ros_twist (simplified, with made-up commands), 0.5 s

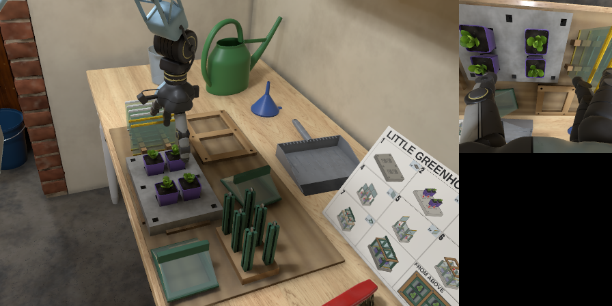R 585 298 151, -1 3 -100, -3 100 3, 152, tips 0 -90 176, 30 124 158, 0 88 179, -30 124 157. Base. Camera 339 -653 787, 33 75 -57, 93 -36 6

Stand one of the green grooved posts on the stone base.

twist: {linear: {x: 0.007, y: -0.038, z: 0.063}, angular: {x: 0.00, y: 0.00, z: 0.00}}
gripper: {position: 0.119}
thumb: {thumb_x: 0.000, thumb_y: 0.028, thumb_z: 0.000}
index: {index_x: 0.000, index_y: 0.000, index_z: 0.000}
middle: {middle_x: 0.000, middle_y: -0.035, middle_z: -0.001}
ring: {ring_x: 0.000, ring_y: 0.000, ring_z: 0.000}
cmd_vel: {linear: {x: 0.000, y: 0.000}, angular: {z: 0.000}}
